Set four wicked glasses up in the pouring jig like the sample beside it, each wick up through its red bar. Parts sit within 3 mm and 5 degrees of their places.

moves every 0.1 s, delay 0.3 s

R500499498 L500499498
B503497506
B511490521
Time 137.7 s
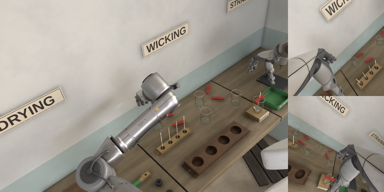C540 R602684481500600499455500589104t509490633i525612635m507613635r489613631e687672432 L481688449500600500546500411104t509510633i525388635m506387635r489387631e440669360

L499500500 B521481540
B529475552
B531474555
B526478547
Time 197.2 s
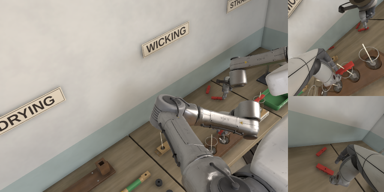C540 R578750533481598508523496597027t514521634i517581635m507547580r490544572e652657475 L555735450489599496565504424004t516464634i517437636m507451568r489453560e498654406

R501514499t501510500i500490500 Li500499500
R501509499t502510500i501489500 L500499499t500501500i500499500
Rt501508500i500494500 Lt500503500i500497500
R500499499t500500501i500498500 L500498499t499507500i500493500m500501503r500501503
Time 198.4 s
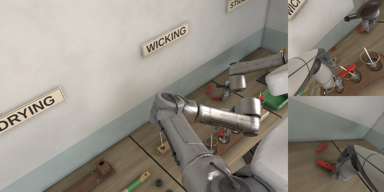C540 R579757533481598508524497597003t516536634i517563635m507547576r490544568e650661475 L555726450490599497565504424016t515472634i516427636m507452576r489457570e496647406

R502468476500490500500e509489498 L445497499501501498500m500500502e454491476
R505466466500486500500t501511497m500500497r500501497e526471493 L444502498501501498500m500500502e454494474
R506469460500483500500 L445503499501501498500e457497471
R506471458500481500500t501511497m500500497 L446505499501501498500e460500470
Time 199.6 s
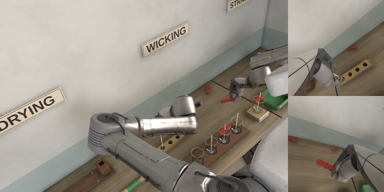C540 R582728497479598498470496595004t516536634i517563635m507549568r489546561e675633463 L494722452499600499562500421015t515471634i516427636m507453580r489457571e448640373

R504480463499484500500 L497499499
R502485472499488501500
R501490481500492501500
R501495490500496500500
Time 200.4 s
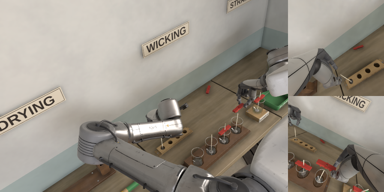C540 R585716474482598491439496579004t516536634i517563635m507549568r489546561e684621454 L486722452500600500562500421015t515471634i516427636m507453580r489457571e446640369

R500513497505503494500
R499515497505503494500
R499514498504502496500
R499513499
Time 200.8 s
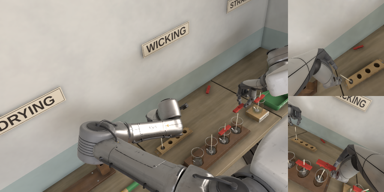C540 R585718474484598492440496580004t516536634i517563635m507549568r489546561e682624456 L486722452500600500562500421015t515471634i516427636m507453580r489457571e446640369

R500513498
R501517499
R501521499
R501520499
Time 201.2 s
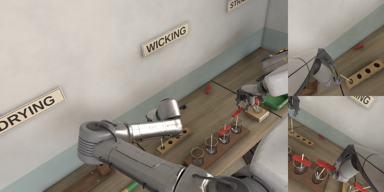C540 R585724474489599497441496581004t516536634i517563635m507549568r489546561e680629459 L486722452500600500562500421015t515471634i516427636m507453580r489457571e446640369

R500514499
R499508498
R498503497
R499502497
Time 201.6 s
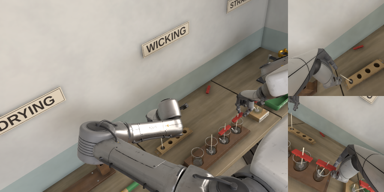C540 R585732474489599496441496581004t516536634i517563635m507549568r489546561e678634461 L486722452500600500562500421015t515471634i516427636m507453580r489457571e446640369

R500503498e496502503
Re495501503
hold
hold
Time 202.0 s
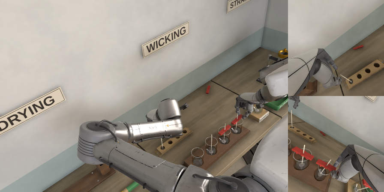C540 R585734473489599497441496581004t516536634i517563635m507549568r489546561e677635462 L486722452500600500562500421015t515471634i516427636m507453580r489457571e446640369

hold
R500500498t501506499i501495499 L500505498t500496500i500505500
Rt500499500i500499500 L499511498t501495500i501506500
Ri500501500 L499515499t501495500i501507500
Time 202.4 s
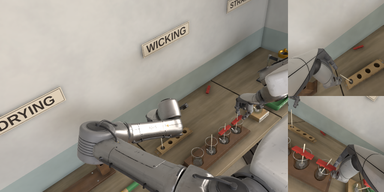C540 R585735473489599497441496581004t516536634i517563635m507549568r489546561e677635462 L486722452500600500562500421015t515471634i516427636m507453580r489457571e446640369

L500516499t501496500i501507500e503510504
Rt500500499i500501500 L500514499t500496500i500506500
Rt500499500i500501500 L500509498t500496500i500507500
R500498499t499495500i499505499m500500501r500500501 L500504498t501496500i501507500
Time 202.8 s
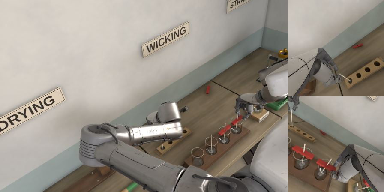C540 R585735473489599497441496581007t516534634i517564636m507549568r489546561e677635462 L486728452500600500562500421005t516465634i517435636m507453580r489457571e446644369

R500496499t499492500i499510499m500500502r500499505 Lt501496500i501506499
R500491499t498490500i499512500m500499507r501498507 Lt501496500
R500483498t499491500i500511501m500499505r501498507 Lt500499500
R500468498t499495500m500499508r500499505 Lt500499499i500503499m500500499r500500499
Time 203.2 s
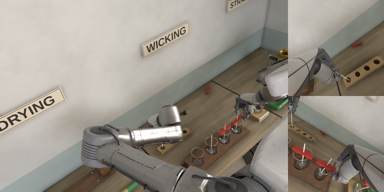C540 R585735474489599497441496581014t515529634i517570635m507549569r489545563e677635462 L486731452500600500562500421000t517461634i518443636m507453580r489457571e447646370

R496457499500501500500m500500506r500500503 L500498498t500498499i500504499m500500498r500500498
R481465506500503500500m500500505 L500492498m500500497
R465483513500504499500r500500501 L500483499
R454502519501505498500 L501469499
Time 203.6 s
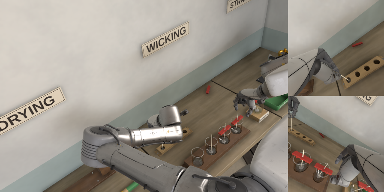C540 R585723474489599497442496581027t514521634i517581636m507547578r489543570e679628459 L486731452500600500562500421000t517461634i518444636m507453579r489457570e446646370

R451515521501506498500 L505457496i500502499r500499499e499469498
R450519520502507499500e448535531 L515452489e502465500
R451519519502507499500 L526455482e505469503
R451519518502507498500 L537467475e507478507
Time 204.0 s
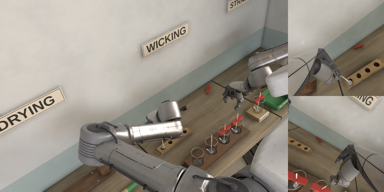C540 R568722482491600498448497585027t514521634i517581636m507547580r489543571e666637470 L487719452500600500562500421000t517461634i518445636m507453577r489456569e446638369

R451520519502507498500 L544479472e509487512
R451521520502507499500 L548490470e514496519
R450521521502506499500 L549497469e517501523
R450521521502506499500 L548501470e521504526
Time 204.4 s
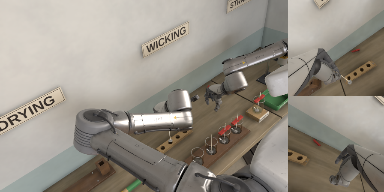C540 R548730490493600500456497590027t514521634i517581636m507547580r489543571e643649479 L501705443500600501562501421000t517460634i518444635m507453577r489456568e448628371

R451520520502507499500 L544502472e520505525
R451519520502507499500 L533503478
R451520520502507498500 L521503485
R452520519502506498500 L510503492
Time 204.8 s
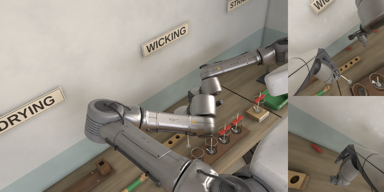C540 R527739500496600501465497594027t514521634i517581636m507547580r489543571e621659481 L519705431500600501562501421000t517460634i518444635m507453577r489456568e456629380

R456518518502506499500
R468513513502504500500
R480508508502503500500
R491503504
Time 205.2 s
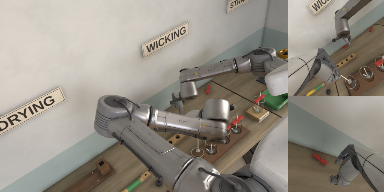C540 R507747509499600502473498596027t514521634i517581636m507547580r489543571e598666477 L525706427500600500562500421000t517460634i518444635m507453577r489456568e459631384

hold
R501499500
hold
hold
